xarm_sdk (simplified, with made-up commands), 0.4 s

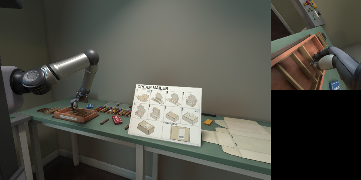R 430 -208 44, 9 2 -100, 46 89 6, 0, tips 13 34 105, 20 46 105, 6 45 106, -9 36 47. Base. Camera -627 -513 411, 97 -14 -20, -14 -99 1
arm.set_servo_cartesian([429.8, -207.6, 44.0, 176.6, 4.1, 152.4])
arm.set_gripper_position(0)
arm.move_thumb(12.7, 34.0, 104.8)
arm.move_index(20.1, 46.1, 105.2)
arm.move_middle(5.7, 45.5, 105.5)
arm.move_ring(-8.5, 35.7, 46.8)
base.move(0.0, 0.0, 0.0)

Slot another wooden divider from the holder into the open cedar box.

arm.set_servo_cartesian([429.0, -207.3, 28.6, 176.6, 5.3, 152.4])
arm.move_thumb(12.7, 36.0, 103.8)
arm.move_index(20.1, 45.1, 104.2)
arm.move_middle(5.7, 43.4, 104.5)
arm.move_ring(-8.5, 35.7, 46.7)
base.move(-0.2, -0.1, 0.0)
